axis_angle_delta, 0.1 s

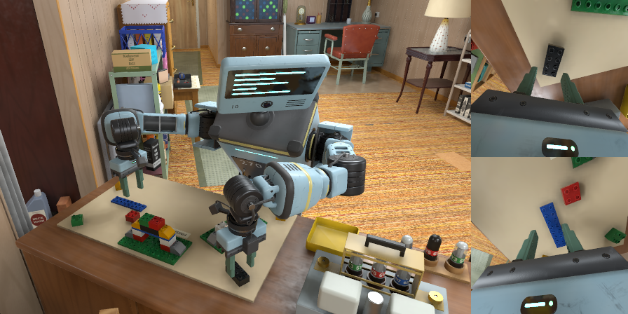R 529 -297 76, 0 0 -100, 99 -13 1, 48. L 668 157 60, -1 -2 -100, -87 49 0, 48. Base. Camera 1234 415 682, -80 -39 -46, -44 90 0

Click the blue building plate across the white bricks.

right position: 0.5 -2.3 -1.6; rotation: -0.02 -0.02 1.00 6.9
left position: 0.0 0.0 0.0
base: 0.0 0.0 0.0
